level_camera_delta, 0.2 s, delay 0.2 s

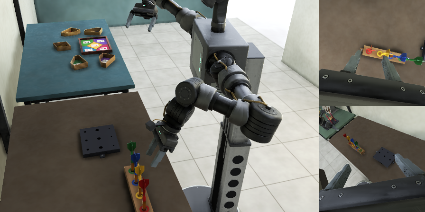R -90 543 1551, -32 61 -73, -91 1 41, 110. L -10 782 882, -44 89 -13, -28 1 96, 52. Base. Camera 1077, 1 54 84, 100 -2 0

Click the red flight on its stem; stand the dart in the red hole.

R500500500 L519522505500500500500 B500500500
